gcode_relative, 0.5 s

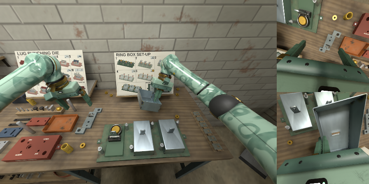R 522 -127 176, -32 29 -90, 5 96 29, 2. L 460 275 218, -1 -16 -99, -2 99 -16, 110. Base. Camera 138 -5 571, 75 -4 -65, -5 -100 0

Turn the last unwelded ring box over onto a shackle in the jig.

T1 G91 G1 X-38.2 Y30.4 Z28.9 A23.4 B-3.0 C-5.6 S0.0
T2 G91 G1 X-16.3 Y-68.7 Z30.3 A-24.9 B-0.3 C0.1 S110.0
